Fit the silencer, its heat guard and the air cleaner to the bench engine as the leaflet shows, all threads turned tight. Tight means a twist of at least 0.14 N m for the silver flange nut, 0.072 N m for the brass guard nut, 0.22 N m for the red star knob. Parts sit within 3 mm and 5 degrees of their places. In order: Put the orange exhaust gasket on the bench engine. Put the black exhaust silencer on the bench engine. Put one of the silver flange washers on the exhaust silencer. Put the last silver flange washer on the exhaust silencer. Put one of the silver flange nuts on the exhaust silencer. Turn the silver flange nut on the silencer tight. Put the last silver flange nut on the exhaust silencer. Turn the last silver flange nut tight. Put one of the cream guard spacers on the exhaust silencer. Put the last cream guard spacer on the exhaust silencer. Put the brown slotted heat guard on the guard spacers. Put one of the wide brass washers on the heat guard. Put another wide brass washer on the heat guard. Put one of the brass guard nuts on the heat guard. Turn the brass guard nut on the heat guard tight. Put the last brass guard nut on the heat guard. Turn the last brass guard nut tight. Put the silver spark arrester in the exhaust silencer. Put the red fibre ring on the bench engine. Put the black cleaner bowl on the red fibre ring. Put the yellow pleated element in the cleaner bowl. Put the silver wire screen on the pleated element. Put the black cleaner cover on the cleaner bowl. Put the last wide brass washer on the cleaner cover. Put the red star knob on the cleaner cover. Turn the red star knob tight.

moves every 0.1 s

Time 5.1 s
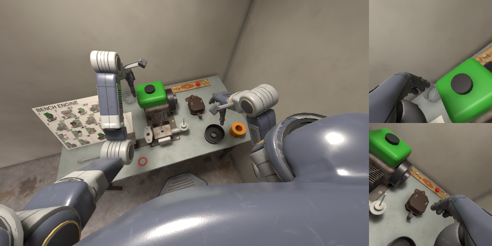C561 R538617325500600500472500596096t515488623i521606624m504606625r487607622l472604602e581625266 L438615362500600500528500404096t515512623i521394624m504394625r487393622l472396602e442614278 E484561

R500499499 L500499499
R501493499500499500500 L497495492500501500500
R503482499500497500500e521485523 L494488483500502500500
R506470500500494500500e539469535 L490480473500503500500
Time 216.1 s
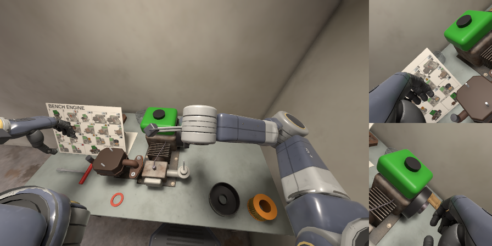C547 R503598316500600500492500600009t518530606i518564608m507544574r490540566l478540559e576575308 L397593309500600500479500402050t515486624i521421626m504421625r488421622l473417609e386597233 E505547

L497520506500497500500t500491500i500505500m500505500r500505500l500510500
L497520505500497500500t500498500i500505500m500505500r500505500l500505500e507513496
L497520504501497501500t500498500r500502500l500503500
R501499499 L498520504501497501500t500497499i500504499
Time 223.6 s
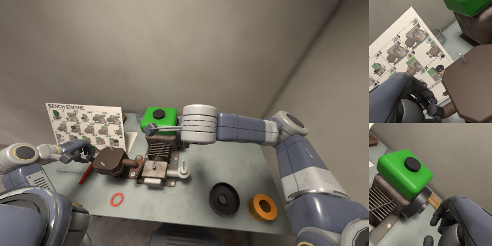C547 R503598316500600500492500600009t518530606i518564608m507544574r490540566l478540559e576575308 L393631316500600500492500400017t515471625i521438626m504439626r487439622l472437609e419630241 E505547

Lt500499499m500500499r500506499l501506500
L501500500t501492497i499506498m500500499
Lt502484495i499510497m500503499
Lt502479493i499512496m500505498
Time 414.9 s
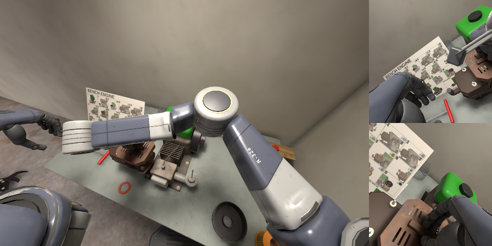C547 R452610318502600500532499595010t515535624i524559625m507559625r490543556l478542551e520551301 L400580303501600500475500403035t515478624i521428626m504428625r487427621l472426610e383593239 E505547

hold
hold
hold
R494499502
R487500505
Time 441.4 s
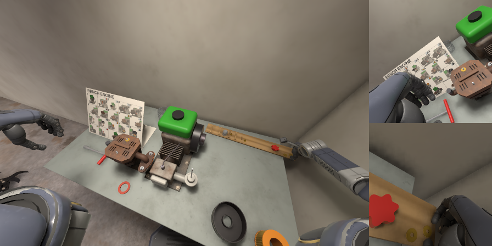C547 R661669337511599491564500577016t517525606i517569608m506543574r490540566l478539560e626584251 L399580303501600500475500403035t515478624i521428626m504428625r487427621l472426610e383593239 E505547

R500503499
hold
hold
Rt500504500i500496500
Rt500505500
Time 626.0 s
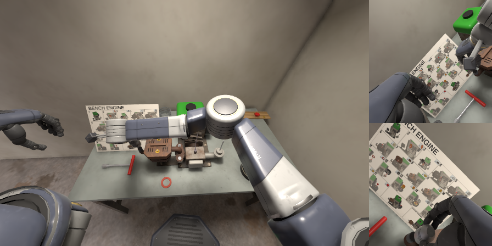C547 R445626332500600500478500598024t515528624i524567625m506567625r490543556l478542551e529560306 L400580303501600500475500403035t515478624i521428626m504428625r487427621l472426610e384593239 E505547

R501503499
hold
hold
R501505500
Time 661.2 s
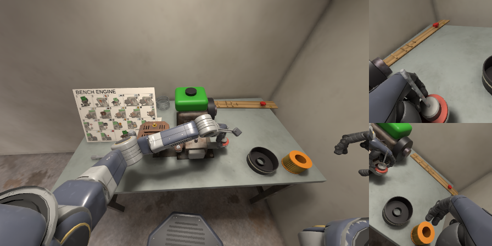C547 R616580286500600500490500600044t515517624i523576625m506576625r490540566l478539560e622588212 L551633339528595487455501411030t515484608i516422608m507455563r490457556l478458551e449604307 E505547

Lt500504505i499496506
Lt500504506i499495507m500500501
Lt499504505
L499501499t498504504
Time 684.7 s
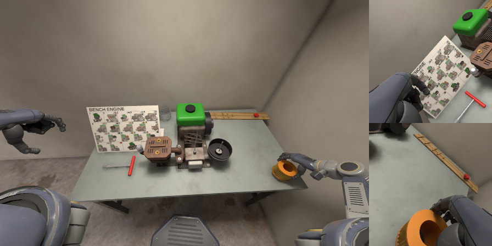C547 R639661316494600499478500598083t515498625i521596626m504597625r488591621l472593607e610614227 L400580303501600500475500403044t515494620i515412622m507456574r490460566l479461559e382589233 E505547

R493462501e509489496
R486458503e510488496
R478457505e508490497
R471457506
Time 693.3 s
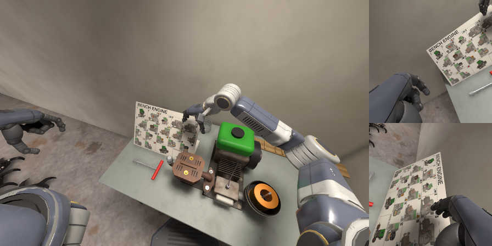C547 R513612347500600500426500567096t515489623i521605624m504605625r488606621l473601604e599587289 L400579303501600500475500403044t515494620i515412622m507456574r490460566l479461559e382589234 E505547

B535501566
B531501560
B526501551
B521501540
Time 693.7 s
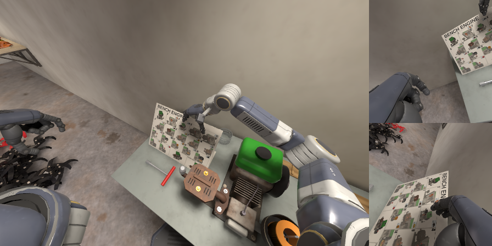C547 R513612346500600500426500567096t515489623i521605624m504605625r488606621l473601604e598587291 L400580303501600499475500403044t515494620i515412622m507456574r490460566l479461559e382589233 E505547

B515500529
B508500517
hold
hold
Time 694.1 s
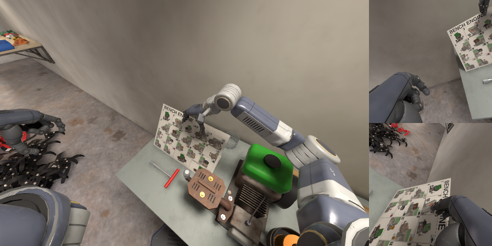C547 R513612346500600500426500567096t515489623i521605624m504605625r488606621l473601604e597587294 L400580303501600500475500403044t515494620i515412622m507456574r490460566l479461559e382589232 E505547

hold
hold
hold
hold
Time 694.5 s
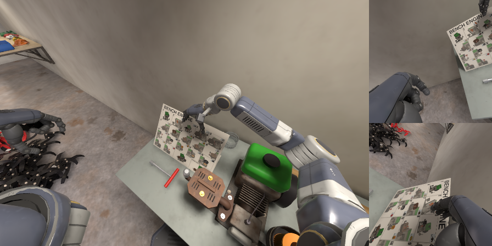C547 R513612347500600500426500567096t515489623i521605624m504605625r488606621l473601604e597587294 L400580303501600499475500403044t515494620i515412622m507456574r490460566l479461559e382589233 E505547

hold
hold
R514497503500501500500t500497499i500503499m500504499r500504499l499506496
R529495508500502500500t500493496i500507496m500507496r500507497l500507496
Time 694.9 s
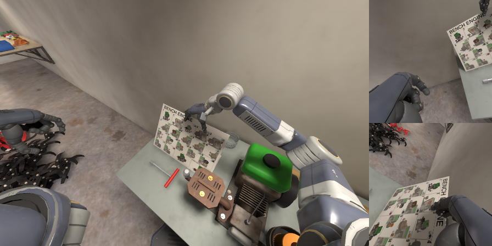C547 R517612348500600500427500568096t515488623i521607624m504607625r488608621l472602603e599587294 L400580303501600500475500403044t515494620i515412622m507456574r490460566l479461559e382589233 E505547

R541497513500503501500i500506497m500507497
R548501515500503501500t499495497m500504498
R551504516499503500500t501498499l499504497e518502482
R550506516499504500500t502498500e516500484
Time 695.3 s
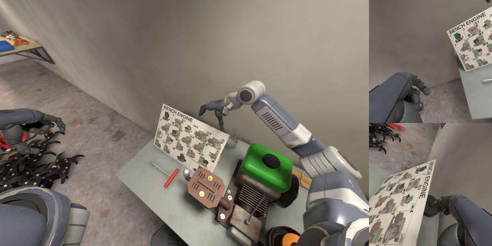C547 R535612354499600499429500571096t515482620i521612621m504612622r487612618l472608600e606589286 L400580303501600500475500403044t515494620i515412622m507456574r490460566l479461559e382589233 E505547

R549509516500505501500t502499500e513504484
R549512516500505501500t501500500l499503498e510506485
R549515515500505500500t498501500e507506488
R548518515500504500500e505506490
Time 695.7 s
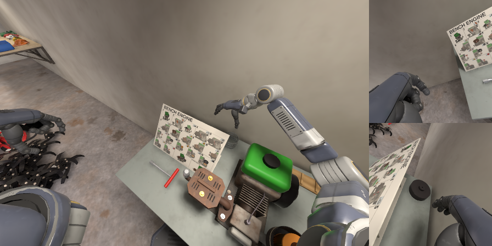C547 R559619363498600499435500576096t516482620i521612621m504612622r487613618l472610598e611591279 L400579303501600500475500403044t515494620i515412622m507456574r490460566l479461559e382589233 E505547

R546523514500504500500l500501499e503507491
R542527513500505500500e500508494
R535533511499504501500e497510496
R528536509500503501500e496511497
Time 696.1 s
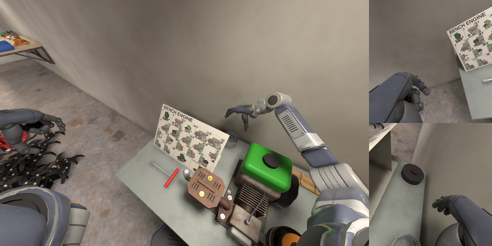C547 R577632369497600498440500580096t515482620i521612621m504612622r487613618l472608600e611595276 L400579303501600500475500403044t515494620i515412622m507456574r490460566l479461559e382589233 E505547

R517534505500503500500
R509527502
R503515500
R500504499
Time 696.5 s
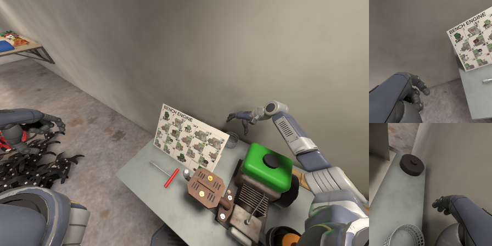C547 R580642370497600498442500581096t515482620i521612621m504612622r487613618l472608600e609599275 L400579303501600500475500403044t515494620i515412622m507456574r490460566l479461559e382589233 E505547

hold
hold
hold
hold
Re504494500
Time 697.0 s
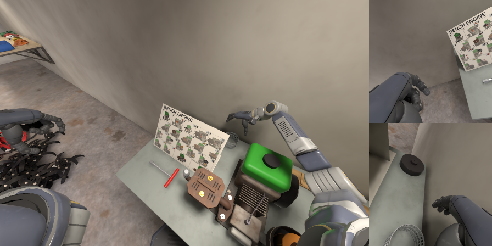C547 R580642370497600498442500581096t515482620i521612621m504612622r487613618l472608600e609599275 L400579303501600500475500403044t515494620i515412622m507456574r490460566l479461559e382589233 E505547

Re510484500
Re513476501
Re512474502
Re510475502
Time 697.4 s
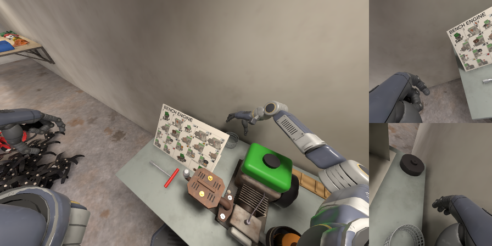C547 R580642370497600498442500581096t515482620i521612621m504612622r488613618l472608600e614590275 L400579303501600500475500403044t515494620i515412622m507456574r490460566l479461559e382589233 E505547

Re508475503
R500499499e507473503
Re505472505
Re503473505
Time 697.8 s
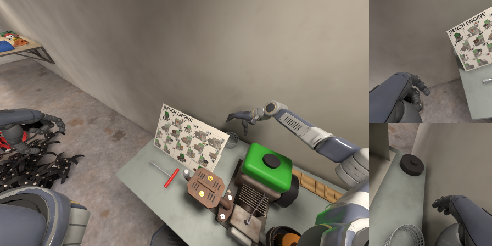C547 R580642370497600498442500581096t515482620i521612621m504612622r488613618l472608600e617578277 L400579303501600500475500403044t515494620i515412622m507456574r490460566l479461559e382589233 E505547

Re501479504
R500500499
hold
hold
R500500499
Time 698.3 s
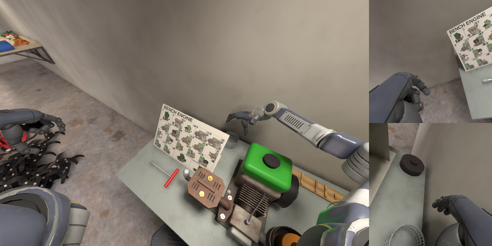C547 R580642370497600498442500581096t515482620i521612621m504612622r488613618l472608600e618573278 L400579303501600500475500403044t515494620i515412622m507456574r490460566l479461559e382589233 E505547

R500506499
R500513499
R499517499
R499519499
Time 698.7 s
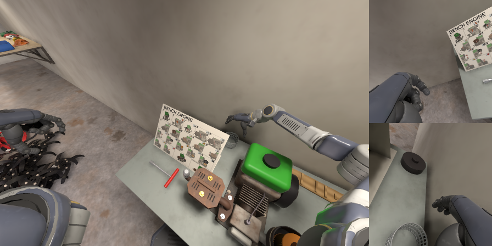C547 R580647370497600498442500581096t515482620i521612621m504612622r488613618l472608600e617576279 L400579303501600500475500403044t515494620i515412622m507456574r490460566l479461559e382589233 E505547

R500519499e495510504
R500517499
R501515499
R500512499
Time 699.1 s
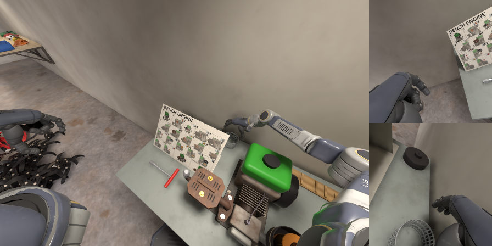C547 R580655370497600498442500581096t515482620i521612621m504612622r488613618l472608600e615581279 L400580303501600500475500403044t515494620i515412622m507456574r490460566l479461559e382589233 E505547

R500507499
hold
hold
hold
hold
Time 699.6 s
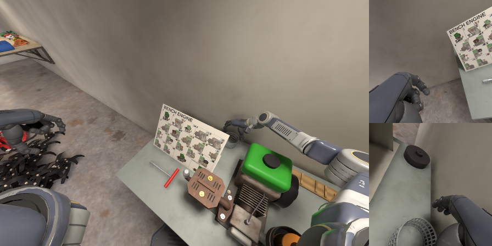C547 R580657370497600498442500581096t515482620i521612621m504612622r488613618l472608600e614582279 L400580303501600500475500403044t515494620i515412622m507456574r490460566l479461559e382589233 E505547

R501505499
R502512500
R501516500
R501517499
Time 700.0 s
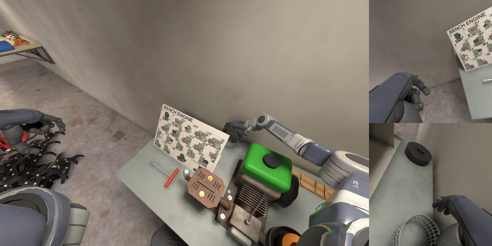C547 R580662370497600498442500581096t515482620i521612621m504612622r488613618l472608600e613586280 L400580303501600500475500403044t515494620i515412622m507456574r490460566l479461559e382589233 E505547

R501516499
R501513499e495507503
R500511499e496504503
R500508499
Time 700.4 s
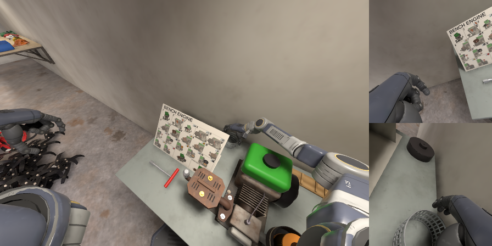C547 R580669370497600498442500581096t515482620i521612621m504612622r488613618l472608600e611589280 L400579303501600500475500403044t515494620i515412622m507456574r490460566l479461559e382589233 E505547

R500504499
hold
hold
Rt500504502i500494503m500495502r500496502l500494504
Rt500512504i500487504m500488503r500488503l500489506
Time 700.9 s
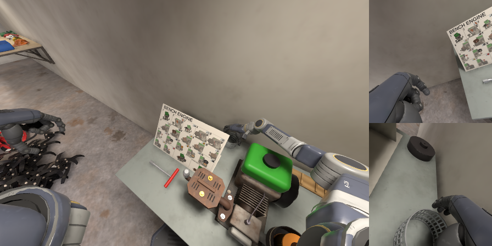C547 R580669370497600498442500581096t515483621i521609623m504610623r488611619l472605602e610590281 L400579303501600500475500403044t515494620i515412622m507456574r490460566l479461559e382589233 E505547

Rt500512504i500487504m500488503
Rt500510503i500490502m500490502r500491502l500497501
Rt500496498i500498500m500494500r500493501l500499501
Ri500497501m500499500r500494500l500498501
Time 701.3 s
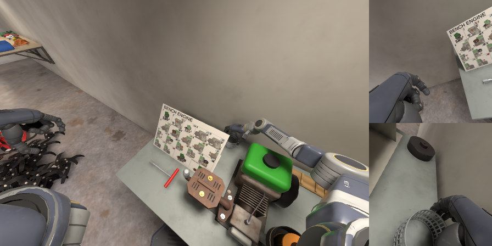C547 R580669370497600498442500581095t515490623i521600625m504600625r488599622l472598605e610590281 L400579303501600500475500403044t515494620i515412622m507456574r490460566l479461559e382589233 E505547

Rt500501500i500496501
Rt500506501i500495501m500499500
Rt500506502i500495501r500499500
Rr500499500
Ri500494501l500499501
Rt500505501m500498500r500499500
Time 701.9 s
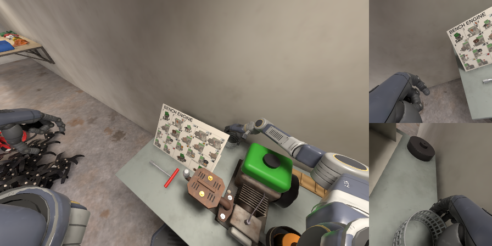C547 R580669370497600498442500581094t515489623i521598626m504599625r488594621l472595607e610590281 L400579303501600500475500403044t515494620i515412622m507456574r490460566l479461559e382589233 E505547

Rt500511503i499489500m500493500r500493500l500494502
hold
Rr500499500e498508497
Ri500493500m500496500r500499500e496516494
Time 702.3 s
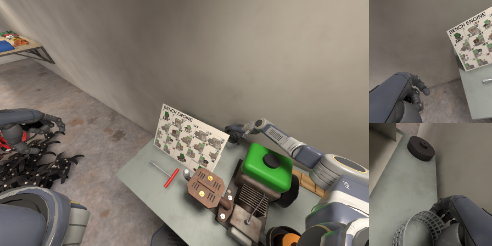C547 R580669370497600498442500581093t515487622i521595625m504596625r487592621l472589609e610591280 L400579303501600500475500403044t515494620i515412622m507456574r490460566l479461559e382589233 E505547

Re494519493
Re493519494
Re492519494
Re490519495
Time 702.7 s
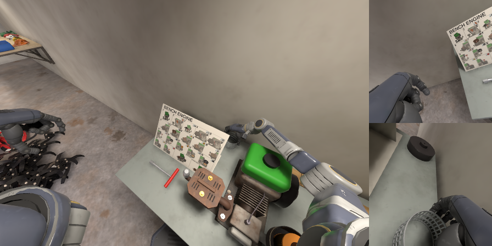C547 R580669370497600498442500581093t515487623i521595625m504596625r487591621l472589609e608599277 L400579303501600500475500403044t515494620i515412622m507456574r490460566l479461559e382589233 E505547

Re489518496
Re488518496
R501499499e488517497
R500494499e493509498
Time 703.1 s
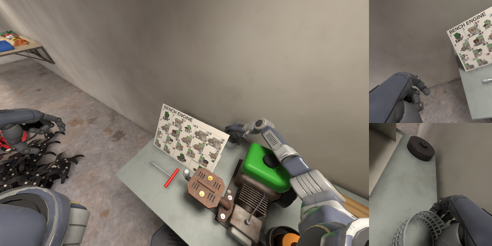C547 R580669370497600498442500581093t515487623i521595625m504596625r487591621l472589609e603607275 L400579303501600500475500403044t515494620i515412622m507456574r490460566l479461559e382589233 E505547

R500487499
R501478500501501500500
R501472499t500511503i499492501r501499500
R500466499
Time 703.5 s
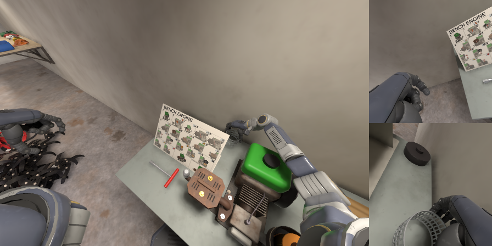C547 R580661370497600498443500582093t515487623i521595625m504596625r487591621l472589609e604606274 L400579303501600500475500403044t515494620i515412622m507456574r490460566l479461559e382589233 E505547

R500461499
R500458499e511482504
R500457499
R500457497500502500500
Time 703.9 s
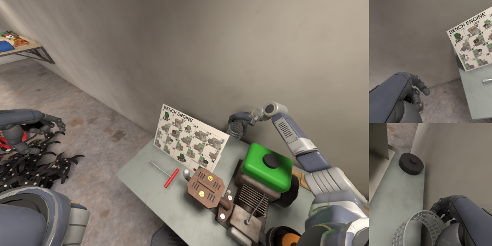C547 R580641370497600498443500582094t515487623i521595625m504596625r488591621l472589609e609599275 L400580303501600500475500403044t515494620i515412622m507456574r490460566l479461559e382589233 E505547

R499458494500505500500
R499459490500508500500e512485496
R498459486500509500500e513485494
R497461482500509500500e512487492
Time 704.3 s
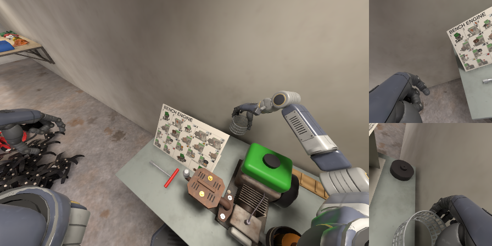C547 R579622365498600499453500588094t515487623i521595625m504596625r488591621l472589609e614593273 L400579303501600500475500403044t515494620i515412622m507456574r490460566l479461559e382589233 E505547

R496464478500509501500e511489490
R496466474499510501500
R496468472499510500500
R495471469500510500500
